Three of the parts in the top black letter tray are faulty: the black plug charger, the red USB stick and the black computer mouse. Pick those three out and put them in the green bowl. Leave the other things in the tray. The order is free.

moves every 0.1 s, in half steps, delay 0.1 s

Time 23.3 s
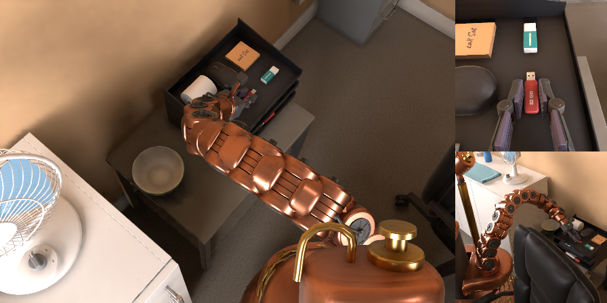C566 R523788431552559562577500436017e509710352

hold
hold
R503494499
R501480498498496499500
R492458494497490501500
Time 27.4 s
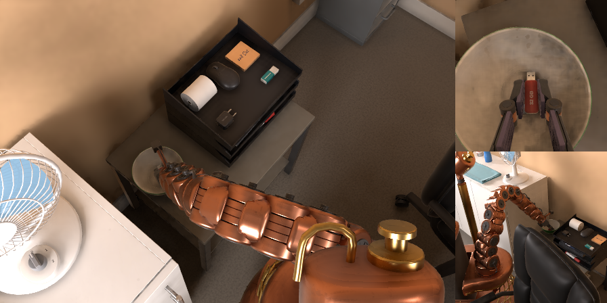C566 R462813382470583548585499553017e501711324

R501506498
R501502498
hold
R500500500498500499500
hold
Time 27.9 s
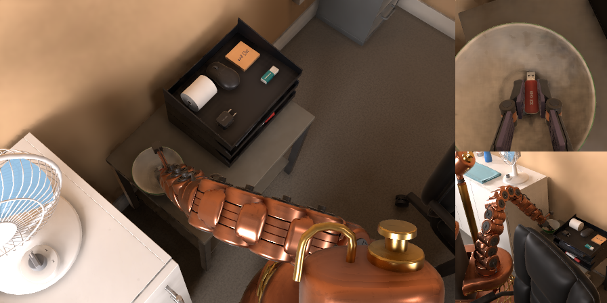C566 R462814382470583548585500553017e500712324

hold
R500500500500500500515
R500500500500500500509
hold
hold
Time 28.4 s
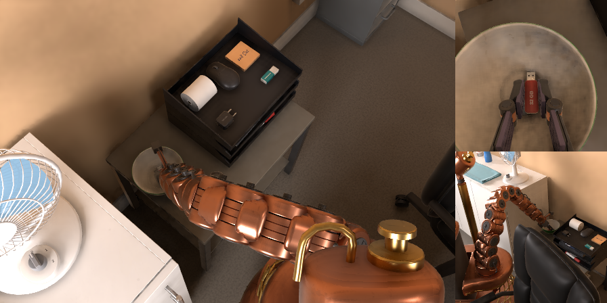C566 R462814382471583548585500553023e500712325

R502496501
R502484501502504501500
R506466502504510502500
R512444507506518502500
R523426514506528502500
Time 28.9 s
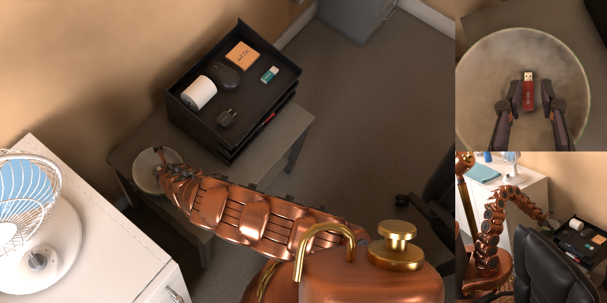C566 R462811382472582549586500550026e501709323

R529420519507534503500
R538426522510538502500
R540434523510538502500
R541440526510538502500
R545446527511540500500
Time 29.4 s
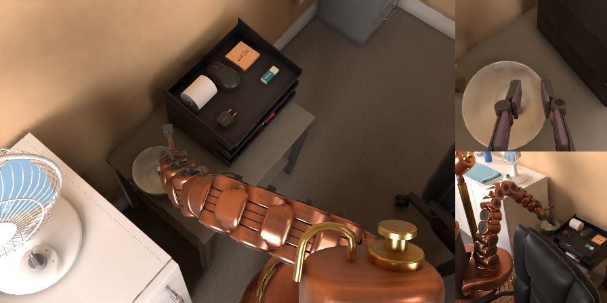C566 R472790388487577562598501520026e507696318

R543448526513540499500
R543452526513540499500
R545458527512540498500
R547462528510538496500
R547464528510538496500
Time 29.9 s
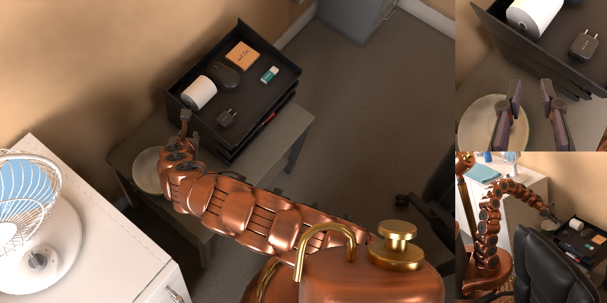C566 R483778394508572569599501488026e507693317

R545468527512538496500
R545472527512540496500
R546478525511540494500
R539482525511536494500
R533492520509532495500
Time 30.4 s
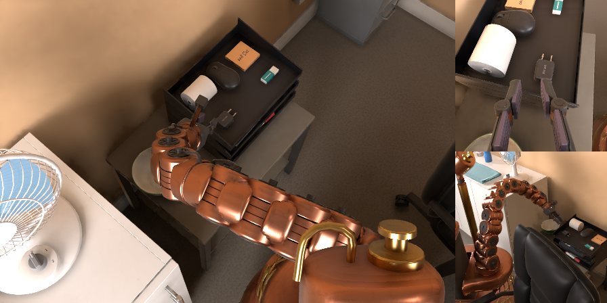C566 R495770402535565567589500454026e505693323

R524500516506526496500
R515504511506518496500
R510506506503512497500
hold
hold
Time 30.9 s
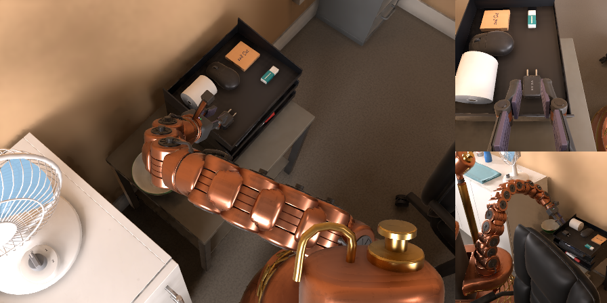C566 R501770405550561562578500437026e501698329

hold
R501506503502502501532
R502514505
R506526511501502498500
R509536515501504498500
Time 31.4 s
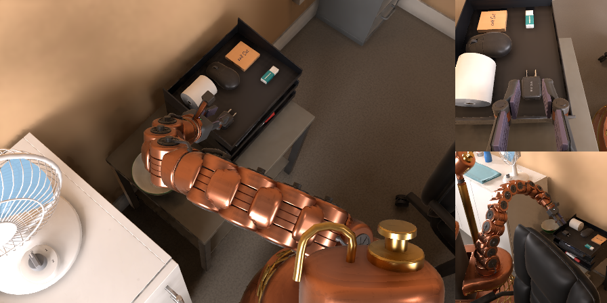C566 R501771406551560561576501436032e500699330

R513546516
R517546518
R517538518
R512530514
R507522509500500500500
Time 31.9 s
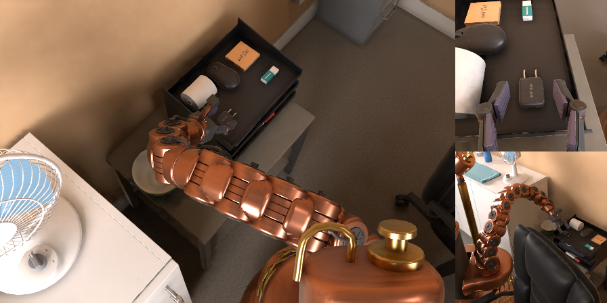C566 R505782410553559560575500434058e499707336

R506514507
hold
hold
hold
R500500500500500500466
hold
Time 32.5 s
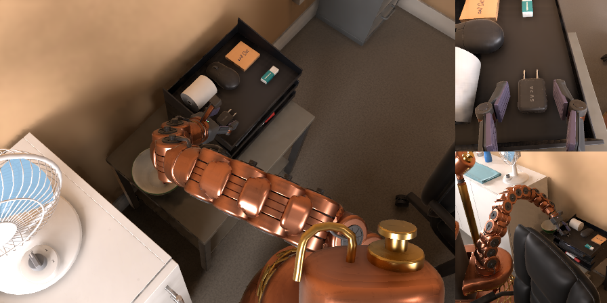C566 R506786412553559560575500434058e498709337

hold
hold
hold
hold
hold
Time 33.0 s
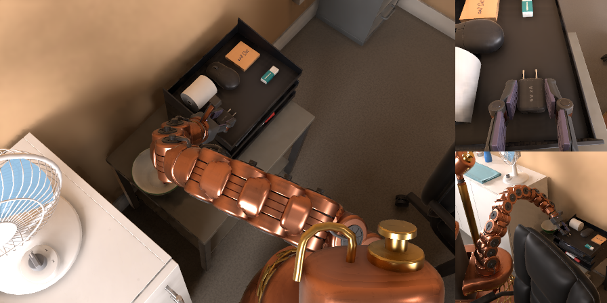C566 R506786412553559560575500434036e498709337

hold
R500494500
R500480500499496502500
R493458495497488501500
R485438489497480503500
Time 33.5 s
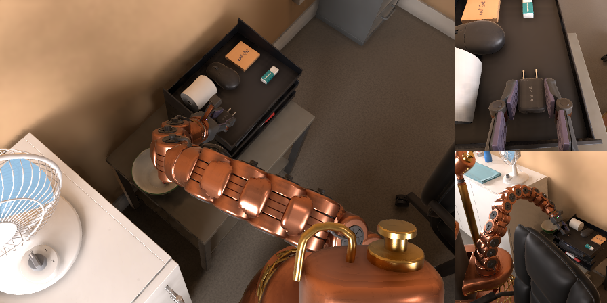C566 R506783412551560561577500436035e500705335

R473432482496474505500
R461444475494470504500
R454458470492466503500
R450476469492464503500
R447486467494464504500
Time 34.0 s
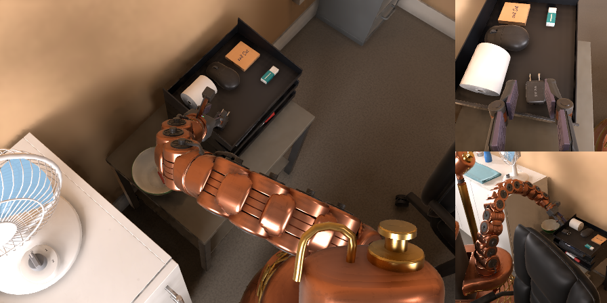C566 R498769406534564569590500456036e506693325

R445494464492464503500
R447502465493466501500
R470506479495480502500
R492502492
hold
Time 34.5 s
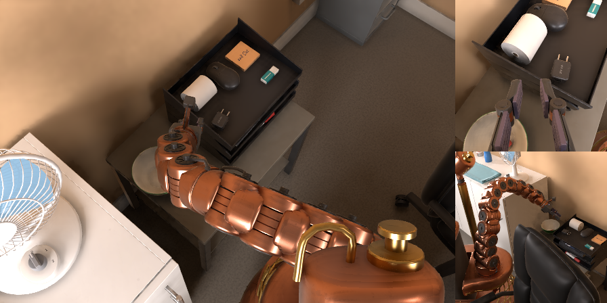C566 R485768398512568572599500483024e509689317

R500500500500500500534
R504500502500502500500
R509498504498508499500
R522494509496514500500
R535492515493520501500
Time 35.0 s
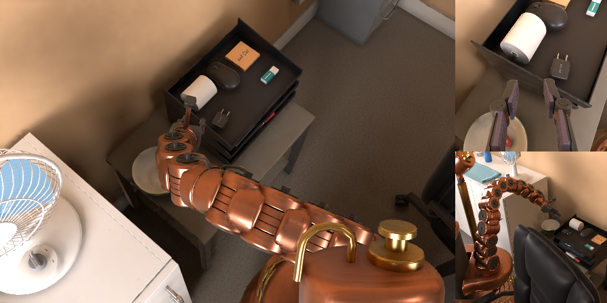C566 R486768398514569571598500481037e509688318

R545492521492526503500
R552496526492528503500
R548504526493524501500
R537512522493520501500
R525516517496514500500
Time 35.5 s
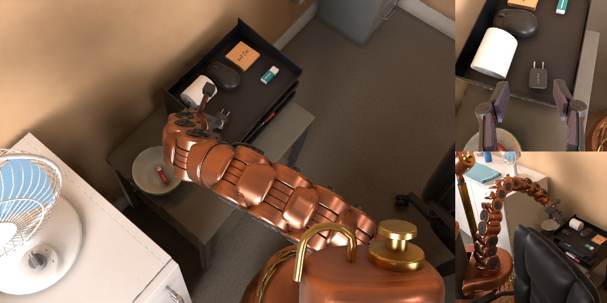C566 R497767404526574562592501461058e513686328

R514516512500508500500
R505510504500504500500
R502502501
hold
hold
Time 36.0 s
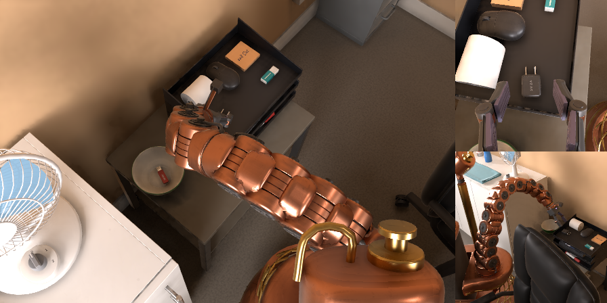C566 R501770406531575558589500454058e513687333

R501508503500500500494
R503520508
R506534511
R509544515502502501500
R508546516
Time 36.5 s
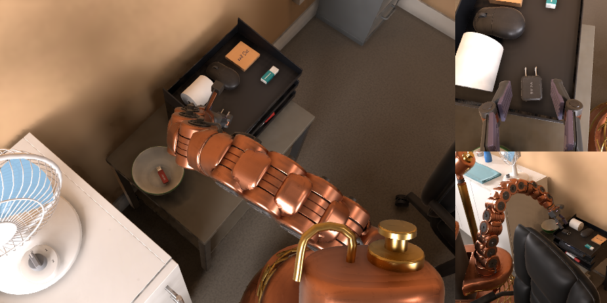C566 R502777409531575558588500453052e511692335

R508542516
R507534514500500500500
R505526509
R504516506
R502510505
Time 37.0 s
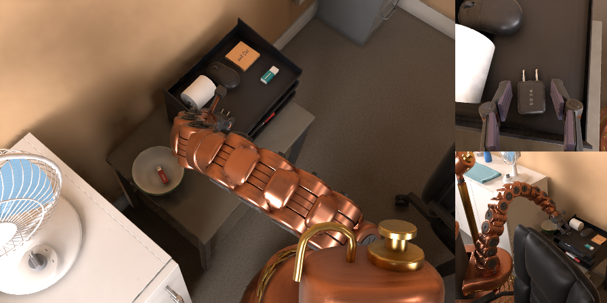C566 R504785412532575558588500452052e509697339

R501504503
hold
hold
hold
R500500500500500500472
hold
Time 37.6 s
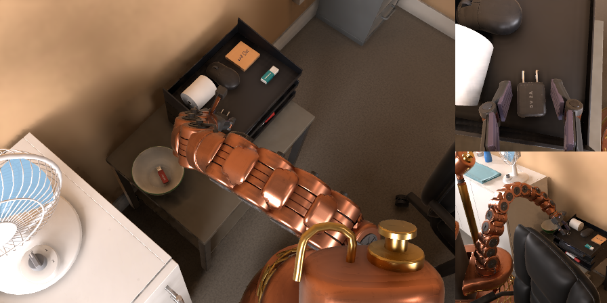C566 R504786412531575558588500453052e509698339

hold
hold
hold
hold
hold
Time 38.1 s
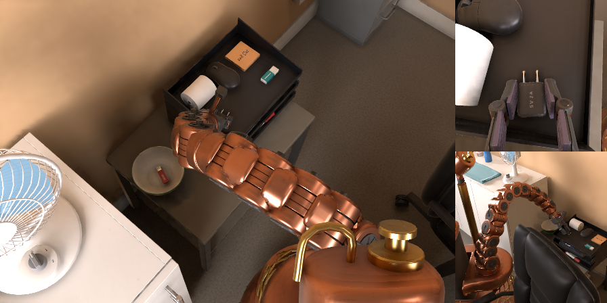C566 R504786412531575558588500452035e509698339

hold
R500496500
R500484500500498500500
R498468499500496500500
R492442494500490500500
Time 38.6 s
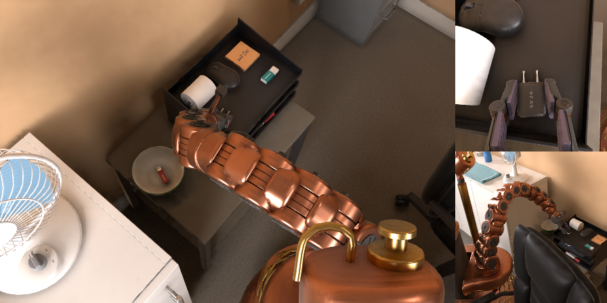C566 R504782412530575559589500454035e511695339

R481424488498482499500
R467426475497474501500
R452442465497468501500
R440470458498464499500
R434498455497462501500
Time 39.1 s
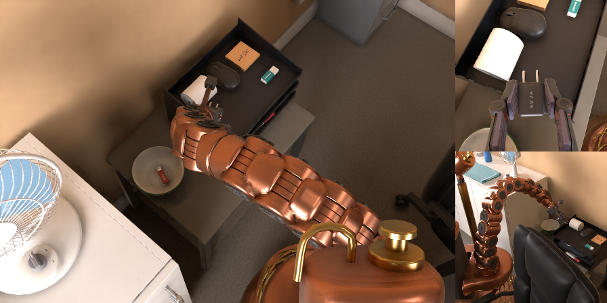C566 R493767405515576563597500478035e517684329

R433518453497462501500
R434532451497462501500
R432544450496460500500
R432552450496460500500
R432558450495462502500
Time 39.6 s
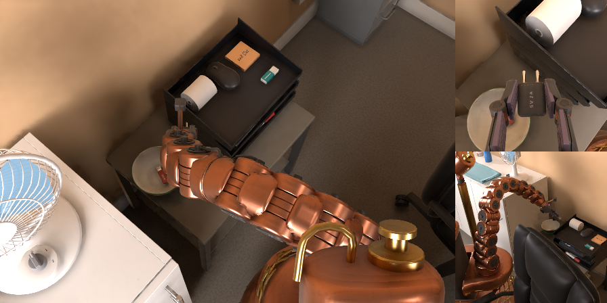C566 R475776392492577563599499513035e512687321

R434566451495462502500
R439570453497462501500
R444570457497462501500
R456562465496466500500
R469552476496474500500
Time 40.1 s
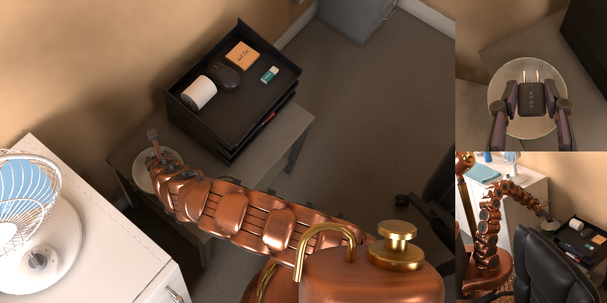C566 R459793380473578556589499545035e505698317

R482536486497482501500
R492522492497488501500
R501510498497494501500
hold
hold
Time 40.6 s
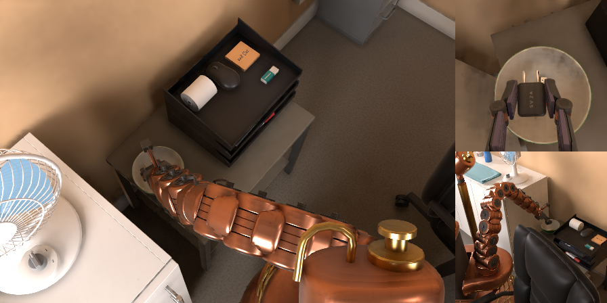C566 R457798378467579552585500553035e503702317

hold
R500510500
R500518500
R500532500
R500540500502500501500
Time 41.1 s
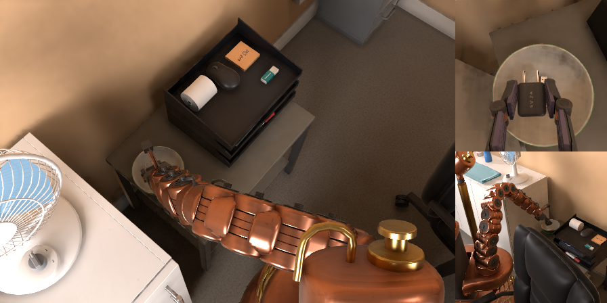C566 R456801378467579552585500553035e502703317

R502542501
R502538501
R502530501500500500500
R500522500
R500514500
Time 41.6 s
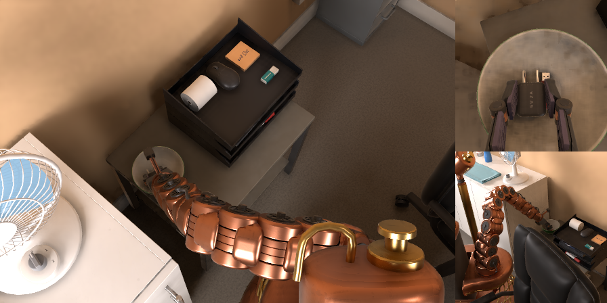C566 R457811378467579553585500553035e498714314

R500510500
hold
hold
hold
R502502501500500500515
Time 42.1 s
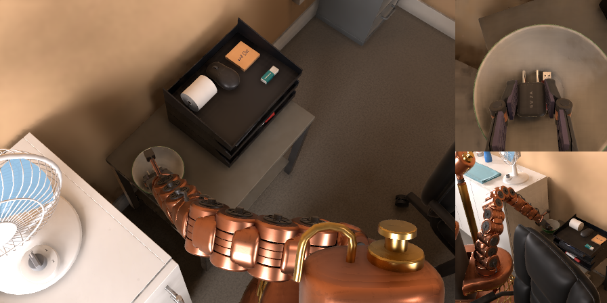C566 R456813378467579553585500553035e497716314

R502502501500500500509
hold
hold
R500496500
R500486500
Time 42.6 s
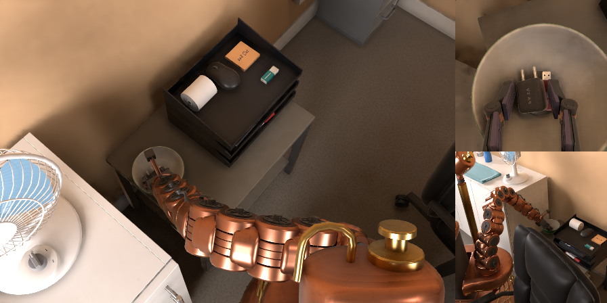C566 R457813378467579553585500553044e497716314

R502470501
R505444504502498501500
R511422511504496502500
R520410519504496502500
R529408529503496503500
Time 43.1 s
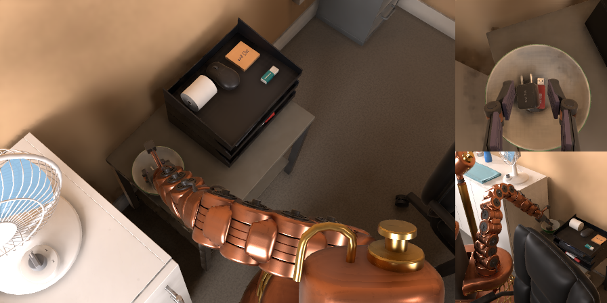C566 R459799380466577553584500555044e502706315

R540410540505494504500
R549420548507494503500
R555428555507494503500
R560438559505492504500
R567448562507492505500
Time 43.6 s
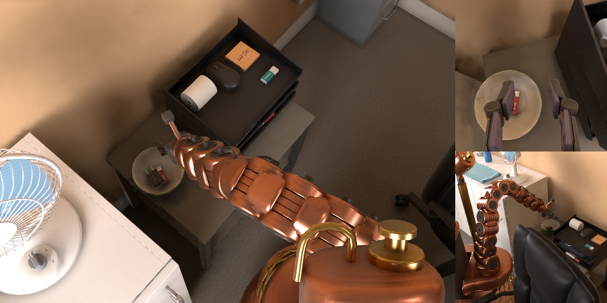C566 R473776393459573554580500560044e524686327

R570452566507492505500
R571462568507492505500
R571468570506492507500
R574472572508492506500
R574476572508492506500e576494557
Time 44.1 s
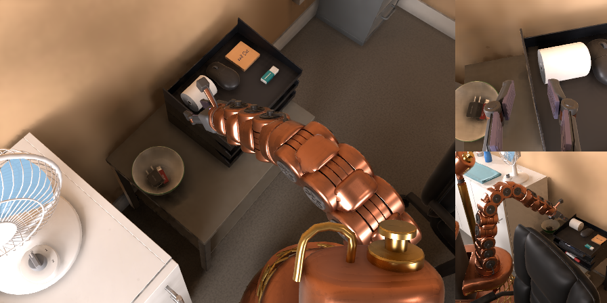C566 R490767410452568555575500566044e540681337

R574482572508492508500e580500563
R575488574506492507500e580506563
R572494573506492507500e572514562
R568500571508492508500e564518559
R557506560508492508500
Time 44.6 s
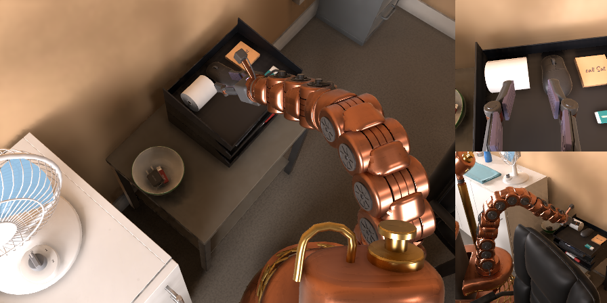C566 R509763429444562555570500571044e561682354

R544510551506492507500
R526510537504494506500
R512512522505496504500
R504508510
hold
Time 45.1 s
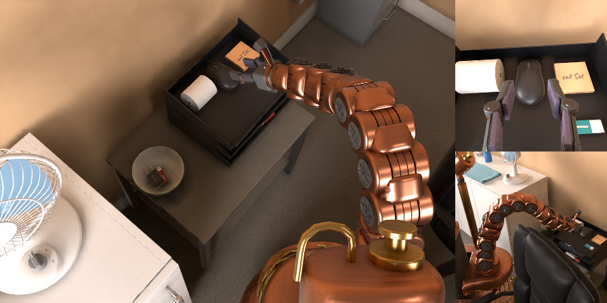C566 R518766440438557554566500575044e570687365

hold
hold
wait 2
R497504501500500500539
R495508502
R492514503500498500500
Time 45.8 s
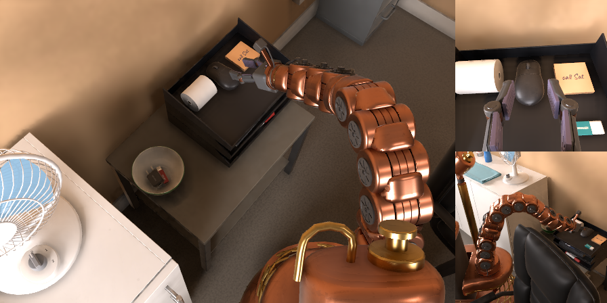C566 R517767440438556555566500575045e571688366

R491520507500496500500
R487530510500496500500
R485536511500496500500e497528527
R480544511500496500500
R479550515499496502500
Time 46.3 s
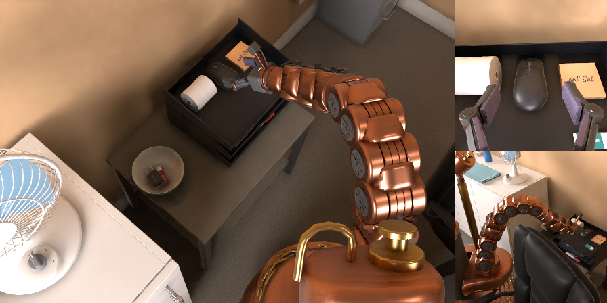C566 R514774442436556552563500578083e569693371

R478548517
R481542516500500500500
R483534515
R486526512
R492516510
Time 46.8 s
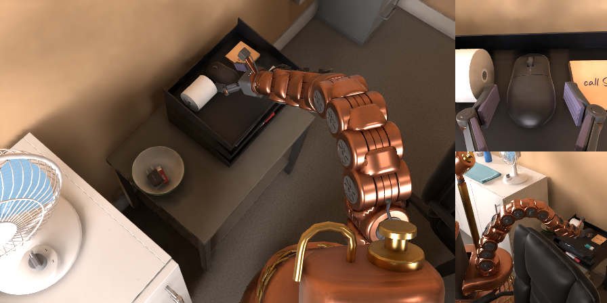C566 R508786446435557551562501579083e564703379

R495510507
R497506503
hold
hold
hold
R501500498500500500468
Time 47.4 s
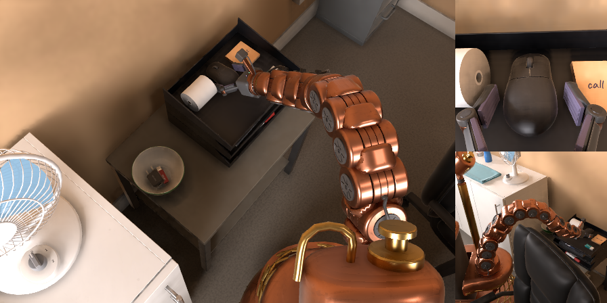C566 R507788448435556551562500578083e563705381

hold
hold
hold
hold
hold
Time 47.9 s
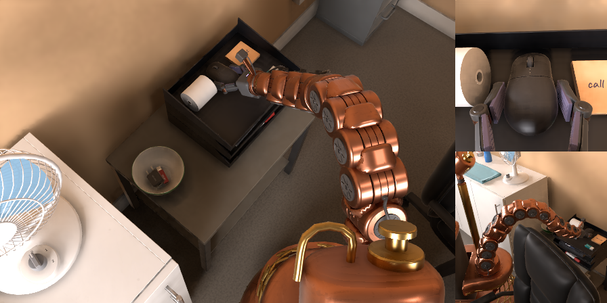C566 R507788447435556551562500578062e563705381

hold
hold
R500492500
R500478500500498500500
R500452500
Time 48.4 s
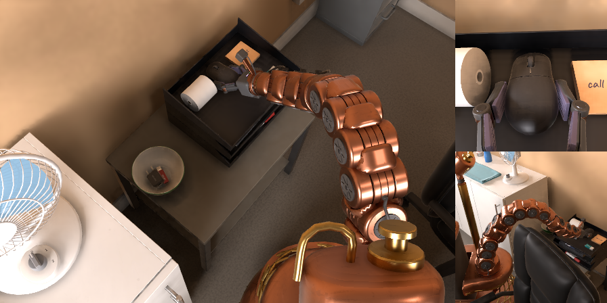C566 R507787447435556551562500578061e563705381

R499426497499496497500
R492408488499492497500
R483402473497490497500
R470420453497488497500
R453444431497486497500e468456441
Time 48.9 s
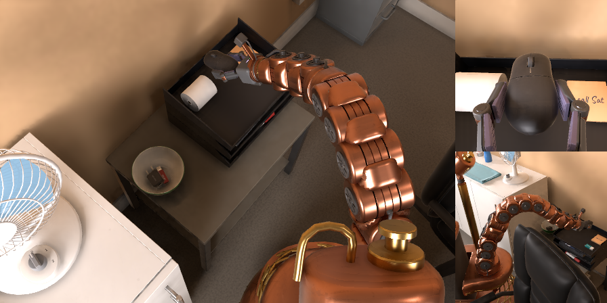C566 R505766443434559546557500582061e558689368

R443474418495486496500e465470444
R440496410495486496500
R439516408497486497500
R440528410498488495500
R439532412496488494500
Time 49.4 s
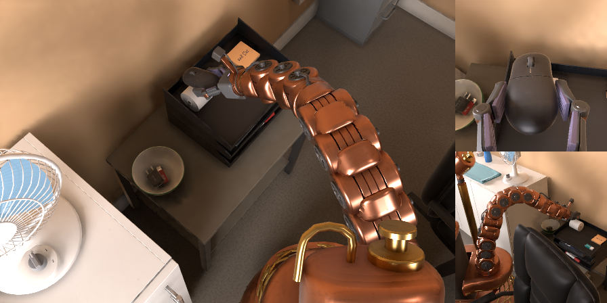C566 R491762423431562538548500588061e551684356

R442538411496488494500
R443542412497488497500e462512467
R443544414497488497500e460516471
R446552417498488495500e452520469
R449556418498488495500
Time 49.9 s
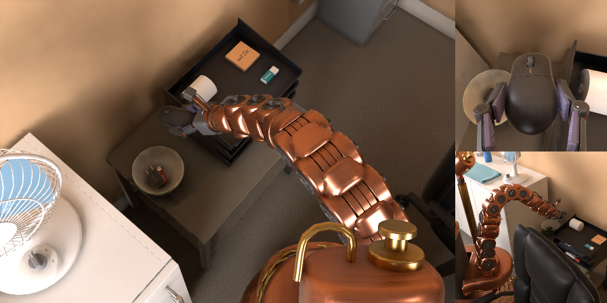C566 R476772399430565530539500592061e539687345

R451560424498488495500
R454564429498486495500
R464568442498486495500
R477566460498488495500e460544498
R489554478497490497500
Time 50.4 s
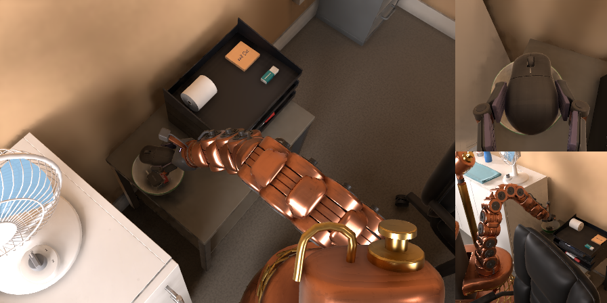C566 R463789380431569521529499596061e523696336

R497538492
R501524498498498499500
hold
hold
hold
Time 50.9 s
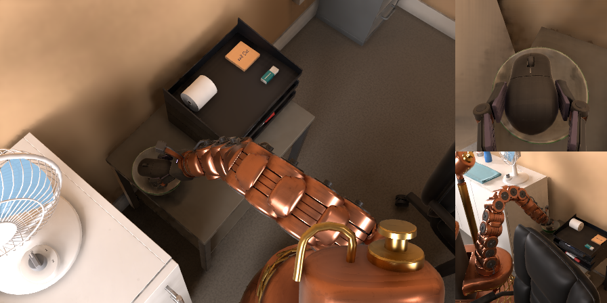C566 R461798377431571517524500597061e519703338

R502502501501500498500
R501506503
R500510504499500497500
R500512504500500496500
R500510504500500496500
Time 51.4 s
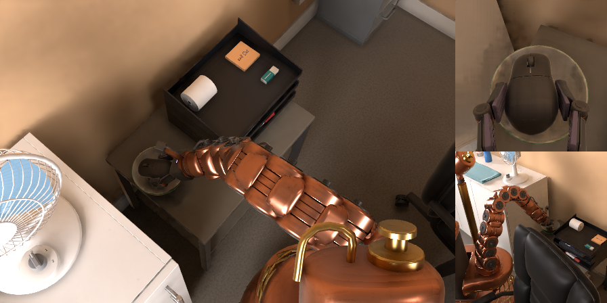C566 R462800378433572516524500597061e518704339

R499508502
R498508504499500497500
R498510504
R499508502501500498500
R500508500
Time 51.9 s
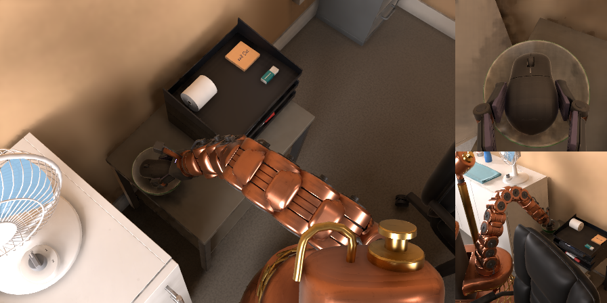C566 R461803379435574516524500597061e517705340

R500510500
R500510500
R500510500
R500510500
R500512500
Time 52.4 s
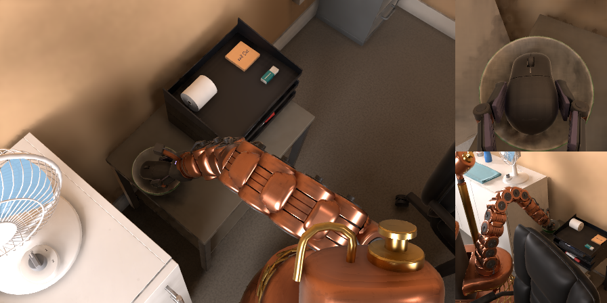C566 R461805379435574516524499597061e516707340

R502512501
R503510499
R501510498
R500512500
R502498501
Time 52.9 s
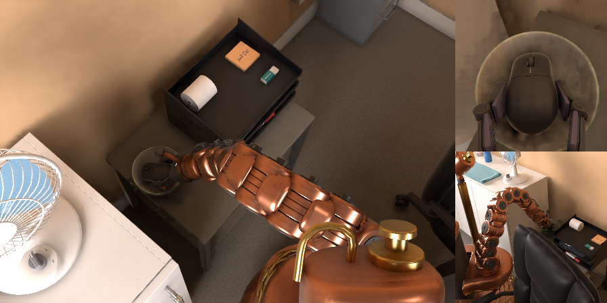C566 R461808378435574516524500597061e514710340

hold
hold
hold
R500500500
hold
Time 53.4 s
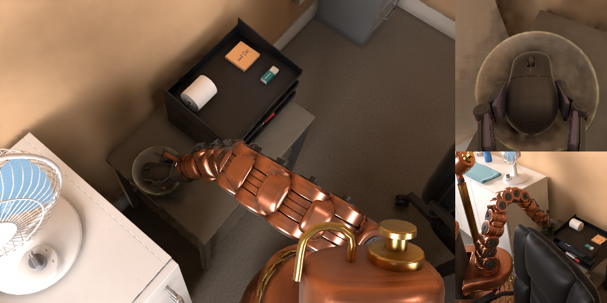C566 R461808379435574516524500597061e514709340

hold
R500500500500500500515
R500500500500500500510
hold
hold
R502498501
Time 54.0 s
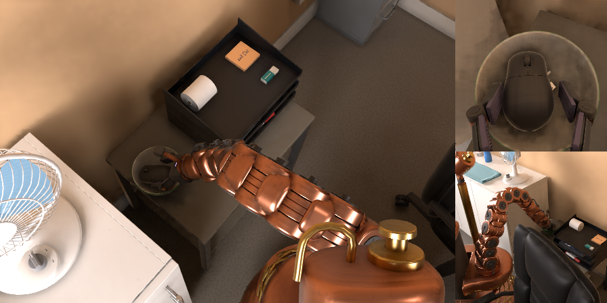C566 R461808379435574516524500597071e514710340

R502486501
R500470500
R500446500499500502500
R503424499500500504500e536442491
R510406498502500510500e548434483
